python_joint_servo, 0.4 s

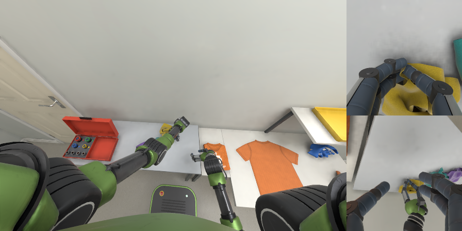R joints -13 -32 124 -22 -54 -94, 381 -135 142, 36 44 -82, -63 77 14, 46, tips 0 -32 145, 12 31 146, -12 31 147. L joints -27 32 37 -26 -98 -37, 546 35 19, 5 -1 -100, -37 93 -3, 0, tips 0 6 146, 12 -4 147, -12 -2 147. Torso joints 754. Base. Camera 106 5 951, 59 5 -81, 8 -100 0
right.servo_j([-0.234, -0.553, 2.170, -0.392, -0.937, -1.641])
right.gripper.move(0.046)
right.move_thumb(0.000, -0.032, 0.145)
right.move_index(0.012, 0.031, 0.146)
right.move_middle(-0.012, 0.031, 0.147)
left.servo_j([-0.478, 0.563, 0.653, -0.449, -1.718, -0.647])
left.gripper.move(0.000)
left.move_thumb(0.000, 0.006, 0.146)
left.move_index(0.012, -0.004, 0.147)
left.move_middle(-0.012, -0.002, 0.147)
torso.move(0.754)
base.move(0.000, 0.000, 0.000)

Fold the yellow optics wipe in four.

left.servo_j([-0.490, 0.477, 0.868, -0.508, -1.787, -0.742])
left.move_thumb(0.000, -0.017, 0.133)
left.move_index(0.012, 0.013, 0.138)
left.move_middle(-0.012, 0.017, 0.137)
